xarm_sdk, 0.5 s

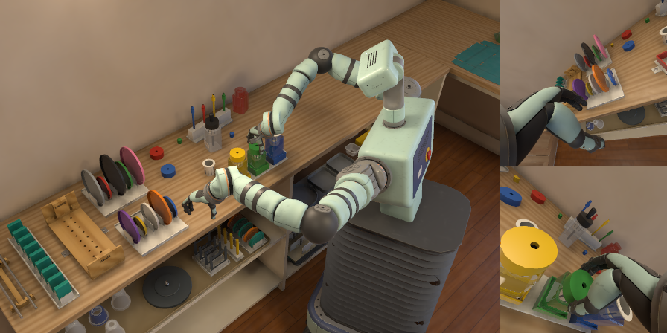R 524 31 111, 0 1 -100, 81 -59 0, 47, tips 7 9 104, 23 68 106, 6 70 105. L 485 465 200, 0 0 -100, -99 -14 0, 60, tips 13 -3 104, 20 -75 105, 6 -76 105. Base. Camera -126 1331 1361, 34 -65 -68, -89 -46 0
right.set_servo_cartesian([523.8, 30.8, 110.9, -179.8, -0.4, 53.7])
right.set_gripper_position(498)
right.move_thumb(7.2, 8.9, 104.3)
right.move_index(23.1, 67.5, 105.8)
right.move_middle(5.8, 70.0, 105.4)
left.set_servo_cartesian([485.2, 465.4, 200.5, 179.9, -0.1, -82.2])
left.set_gripper_position(634)
left.move_thumb(12.9, -2.7, 104.4)
left.move_index(20.4, -75.0, 105.4)
left.move_middle(5.6, -75.8, 105.4)
base.move(0.0, 0.0, 0.0)

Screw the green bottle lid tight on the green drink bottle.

right.set_servo_cartesian([521.8, 30.0, 111.0, -179.9, 0.3, 52.4])
right.set_gripper_position(593)
right.move_thumb(7.6, 3.5, 104.2)
right.move_index(23.5, 73.6, 105.8)
right.move_middle(6.0, 75.6, 105.7)
left.set_servo_cartesian([484.6, 464.9, 201.0, 180.0, -0.1, -82.2])
left.set_gripper_position(636)
left.move_thumb(12.9, -2.4, 104.5)
left.move_index(20.4, -75.2, 105.4)
left.move_middle(5.5, -76.3, 105.4)
